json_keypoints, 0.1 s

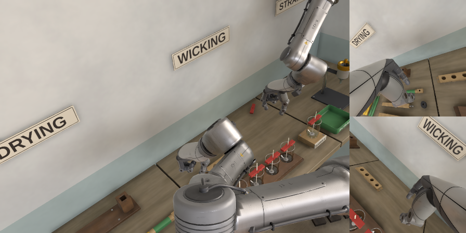R 493 -122 242, 0 0 -100, 100 0 0, 27, tips 14 21 134, 16 81 135, 7 47 80, -11 43 71. L 553 288 252, 0 0 -100, -97 -26 0, 14, tips 15 -29 134, 16 -71 136, 7 -47 80, -11 -44 71. Base. Camera 86 760 1040, 57 -52 -64, -75 -65 -14
{"right": {"points": [493.1, -122.2, 361.7, 469.7, -121.8, 241.7, 516.6, -121.6, 241.7], "thumb": [13.6, 20.6, 134.1], "index": [16.4, 80.6, 135.4], "middle": [6.8, 46.8, 80.1], "ring": [-10.8, 43.4, 71.3]}, "left": {"points": [552.8, 287.6, 371.9, 536.6, 283.1, 251.9, 569.0, 291.9, 251.9], "thumb": [15.0, -29.3, 134.4], "index": [16.4, -71.0, 135.5], "middle": [7.0, -47.3, 80.1], "ring": [-10.8, -43.5, 71.1]}, "base": [0.0, 0.0, 0.000]}

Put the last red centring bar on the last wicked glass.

{"right": {"points": [493.0, -120.5, 361.8, 469.6, -120.5, 241.8, 516.6, -120.3, 241.9], "thumb": [13.5, 20.7, 134.1], "index": [16.4, 79.9, 135.4], "middle": [6.8, 46.8, 80.2], "ring": [-10.8, 43.4, 71.4]}, "left": {"points": [552.9, 289.3, 371.5, 536.5, 284.4, 251.6, 569.2, 293.3, 251.5], "thumb": [14.5, -29.0, 134.4], "index": [16.6, -70.4, 135.4], "middle": [6.9, -47.1, 79.2], "ring": [-10.8, -43.9, 71.4]}, "base": [-0.7, -15.9, 0.012]}
